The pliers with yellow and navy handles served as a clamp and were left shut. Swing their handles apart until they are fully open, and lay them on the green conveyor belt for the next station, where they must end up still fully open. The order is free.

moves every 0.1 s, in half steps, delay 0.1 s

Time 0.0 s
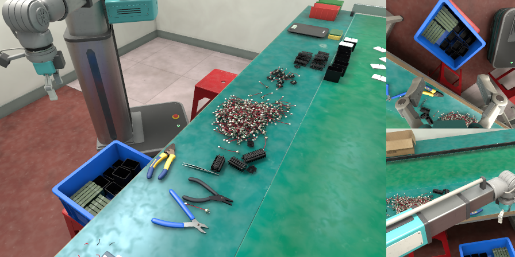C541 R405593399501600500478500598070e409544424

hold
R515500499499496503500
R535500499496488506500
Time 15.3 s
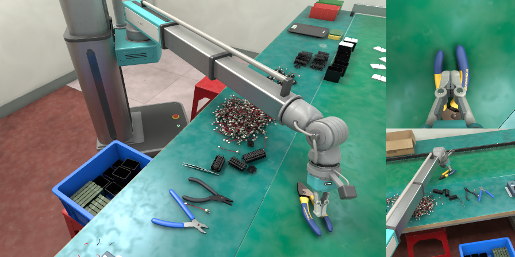C541 R572639336505591458401500489000e558595378

R500520500e498522501
R500528500e498528501
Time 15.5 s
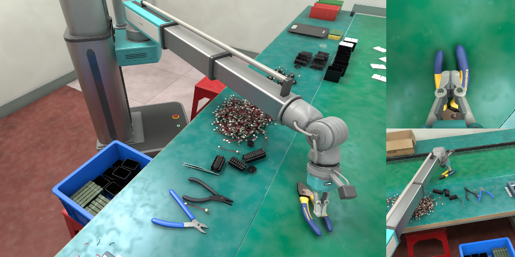C541 R572639336505591458401500489000e558595378

R500520500e498520501
hold
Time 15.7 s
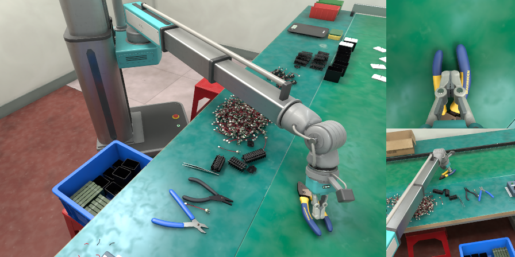C541 R572643336505591458401500489000e558598378

hold
hold
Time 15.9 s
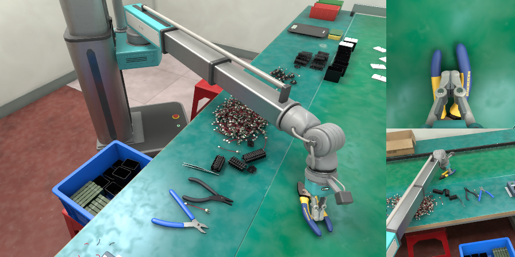C541 R572644336505591458401500489000e558599378

hold
R500500500500500500540
R500500500500500500540
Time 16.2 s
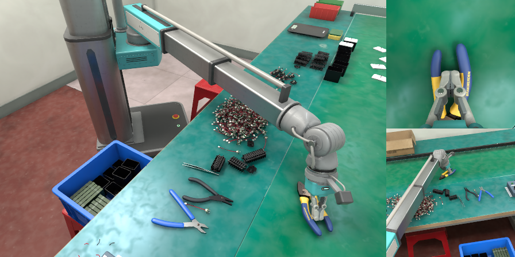C541 R572643336505591458401500489000e558599378

R500500500500500500540
R500500500500500500540
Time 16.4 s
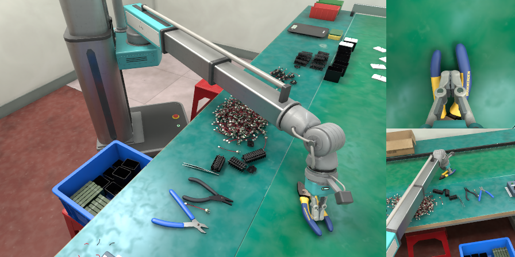C541 R572643336505591458401500489001e558599378

R500500500500500500540
R500500500500500500540
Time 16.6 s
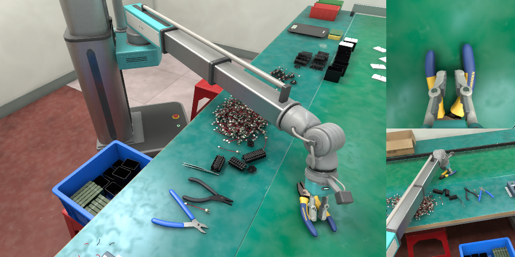C541 R572643336505591458401500489016e558599378

R500500500500500500540
R500500500500500500537
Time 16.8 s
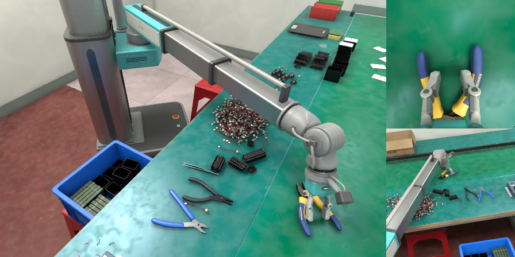C541 R572643336505591458401500489033e558599378

hold
hold
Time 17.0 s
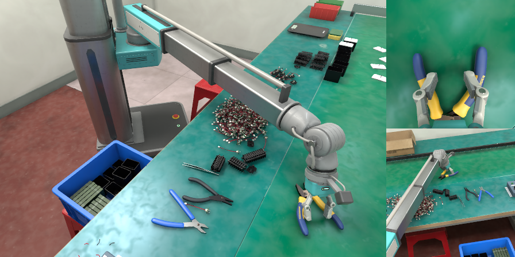C541 R572643336505591458401500489045e558599378

hold
hold
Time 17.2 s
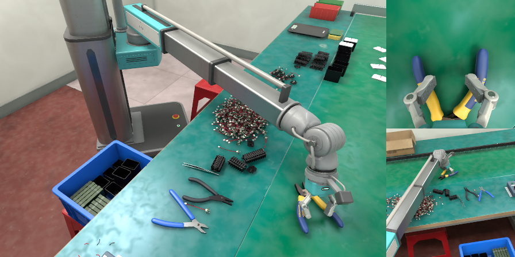C541 R572643336505591458401500489060e558599378

hold
hold
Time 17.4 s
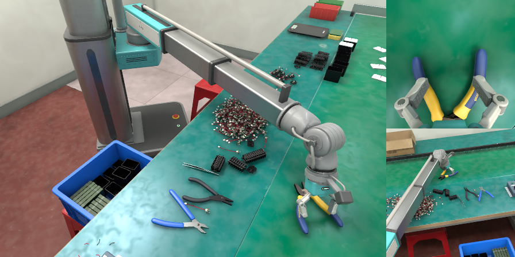C541 R572643336505591458401500489069e558599378

hold
hold
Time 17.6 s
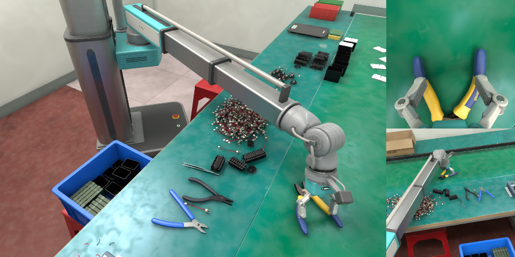C541 R572643336505591458401500489069e558599378

R500496500
R500486500e498488501
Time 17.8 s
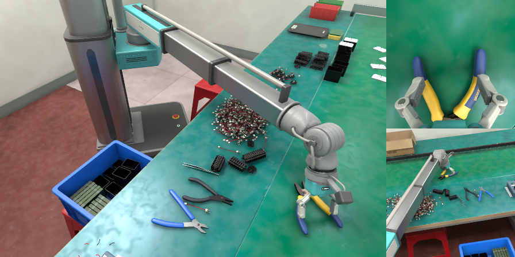C541 R572643336505591458401500489070e558599378

R500470500e498472501
R500454500e499460503
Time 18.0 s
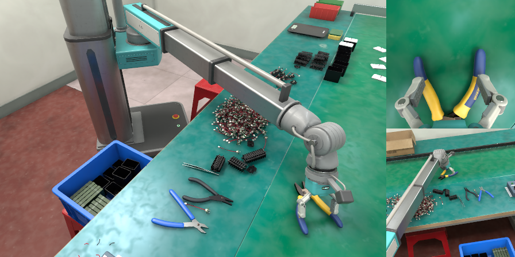C541 R572642336505591458401500489070e558598378

R500444500e498454507
R500442500e498456507
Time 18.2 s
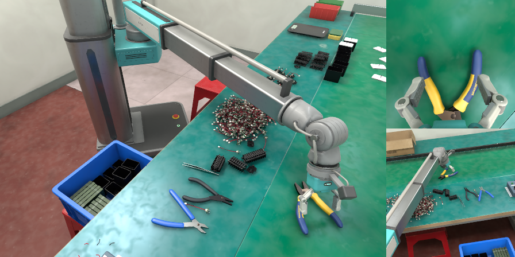C541 R572638336505590458401500489070e558594378

R500444500e497456505
R500444500e499456503
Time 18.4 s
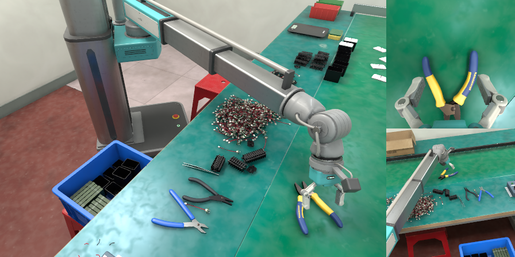C541 R572633336505590457401500489070e558589379

R500450500e500456500
R500462500e501460496
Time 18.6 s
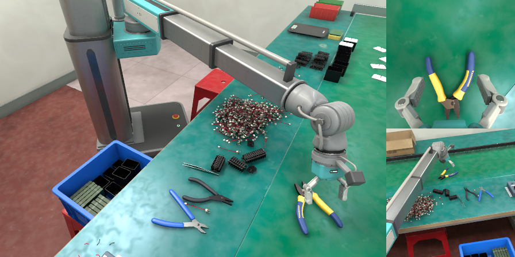C541 R572627336505590456401500489070e558584379

hold
hold
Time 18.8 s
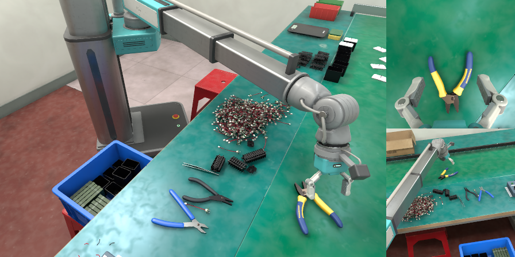C541 R572623336505590457401500489070e558579378

hold
hold
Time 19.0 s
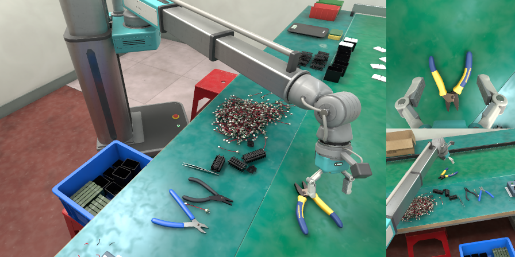C541 R572623336505591458401500489070e558578378

hold
hold
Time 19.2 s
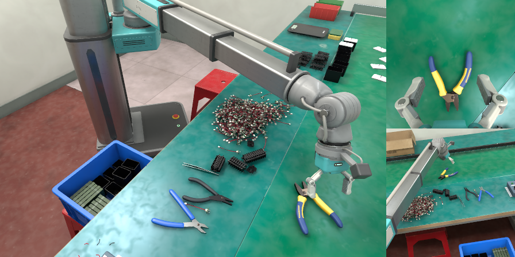C541 R572623336505591458401500489070e558579378

hold
hold
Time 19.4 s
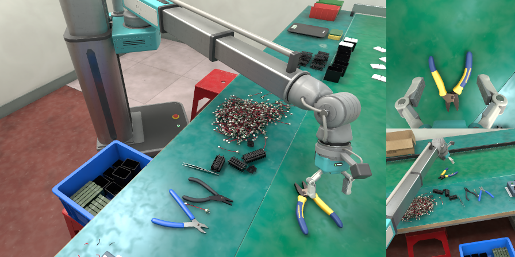C541 R572623336505591458401500489070e558579378

hold
hold
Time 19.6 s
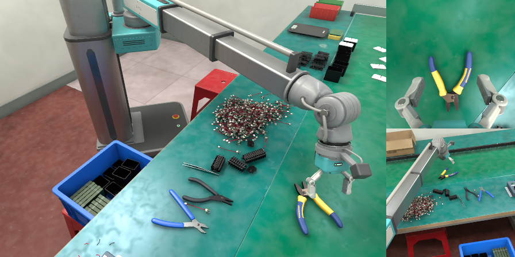C541 R572623336505591458401500489070e558579378

hold
hold
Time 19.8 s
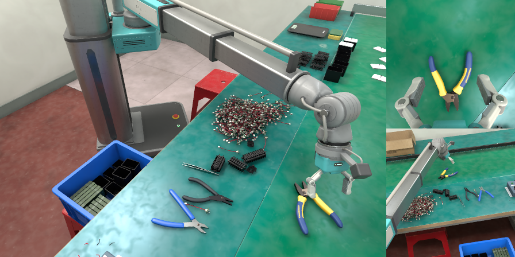C541 R572623336505591458401500489070e558579378

done
